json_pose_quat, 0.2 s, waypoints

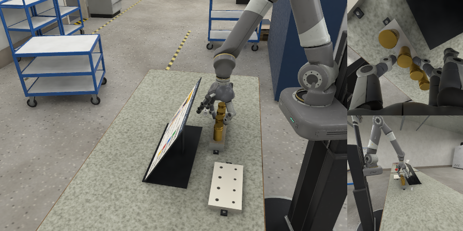R 405 -99 118, 0 0 -100, 62 -79 0, 42, tips 0 -35 176, 30 104 173, 0 31 179, -30 104 172. Base. Camera 652 1032 854, -3 -84 -54, -100 4 -2
{"arm": {"position": [0.405, -0.099, 0.118], "rotation": [0.001, 0.945, 0.326, 0.001], "gripper": 0.042, "thumb": [0.000, -0.035, 0.176], "index": [0.030, 0.104, 0.173], "middle": [0.000, 0.031, 0.179], "ring": [-0.030, 0.104, 0.172]}, "base": [0.000, 0.000, 0.000]}

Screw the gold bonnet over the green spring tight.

{"arm": {"rotation": [0.000, 0.859, 0.512, 0.001], "gripper": 0.047, "thumb": [0.000, -0.037, 0.176], "index": [0.030, 0.116, 0.164], "middle": [0.000, 0.034, 0.179], "ring": [-0.030, 0.117, 0.164]}}
